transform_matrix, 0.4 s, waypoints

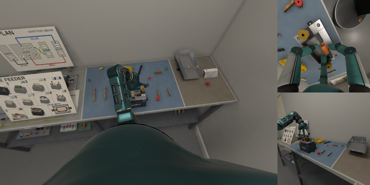R 509 -40 1006, -5 -4 -100, -46 89 -1, 34, tips 0 -25 153, 22 13 152, -22 13 152. Base. Camera 97 -11 1688, 51 -8 -86, -16 -99 0
matrix: -0.888 -0.458 -0.047 0.509 -0.457 0.889 -0.039 -0.040 0.059 -0.013 -0.998 1.006; gripper: 0.034; thumb: 0.000 -0.025 0.153; index: 0.022 0.013 0.152; middle: -0.022 0.013 0.152
base: 0.000 0.000 0.000

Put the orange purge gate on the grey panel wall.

matrix: -0.915 -0.345 0.209 0.485 -0.363 0.931 -0.049 -0.038 -0.178 -0.121 -0.977 1.070; gripper: 0.042; thumb: 0.000 -0.031 0.153; index: 0.027 0.015 0.152; middle: -0.026 0.015 0.153
